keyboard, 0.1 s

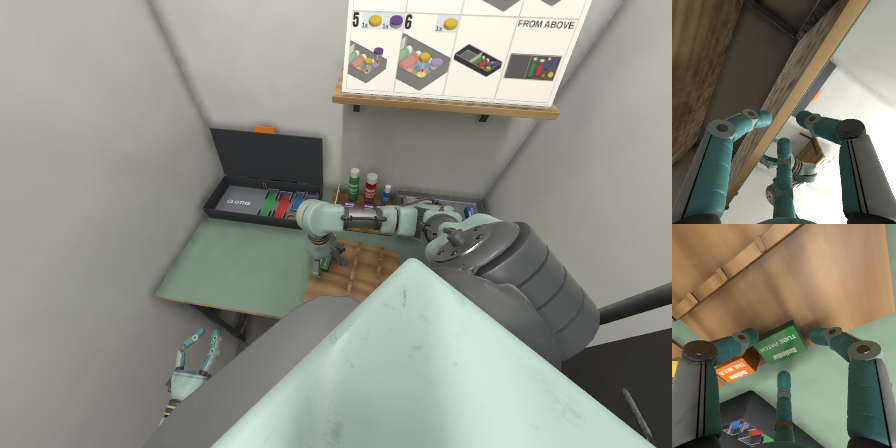R -40 660 369, 2 100 8, -96 4 -26, 66, tips 0 -41 147, 36 20 146, -35 20 147. L -361 727 158, 12 0 99, -87 -49 10, 33, tips 0 25 147, 21 -12 147, -22 -12 147. Base. Head -42 52. Camera 1504, 0 79 61, 100 0 0

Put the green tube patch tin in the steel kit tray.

R> a1 f4 w1 x1
